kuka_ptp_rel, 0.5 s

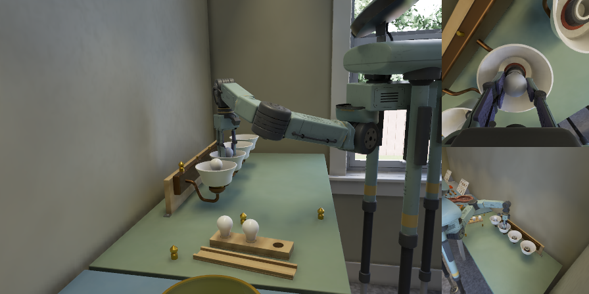R joints -34 103 73 105 73 102 166, 656 -165 159, 0 0 -100, -88 -48 0, 40. Torso joints 610. Base. Camera 678 1121 454, 0 -98 -21, -100 1 -5

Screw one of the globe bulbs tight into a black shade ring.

PTP_REL {A1 0.03, A2 -0.02, A3 -0.02, A4 -0.01, A5 0.02, A6 0.06, A7 0.33}
GRIP(49.8)
